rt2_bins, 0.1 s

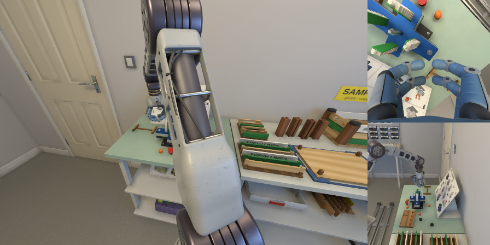R 816 -312 137, 0 -1 -100, 45 89 0, 12, tips 18 -14 131, 18 14 130, -18 14 131, -18 -14 131. Base. Head -52 31. Camera 295 119 511, 52 -68 -51, -79 -61 0

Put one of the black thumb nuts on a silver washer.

0 128 128 128 128 128 128 196 128 120 134 128 138 135 128 138 135 128 118 135 128 128 128 128 128
